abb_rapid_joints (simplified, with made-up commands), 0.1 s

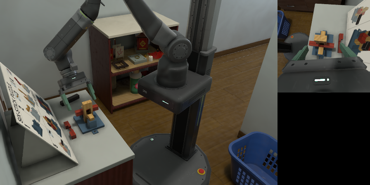R joints 30 51 84 35 67 44, 474 -163 96, 5 59 -81, 100 -8 0, 110. Torso joints 482. Camera 960 600 738, -62 -56 -55, -68 73 3
MoveAbsJ [29.9,50.5,84.2,35.3,66.8,44.1], v10, fine, tool0;
g_MoveTo 109.8;
Set_torso [481.5];

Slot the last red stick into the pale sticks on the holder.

MoveAbsJ [25.3,51.7,80.4,28.3,69.3,41.2], v300, fine, tool0;
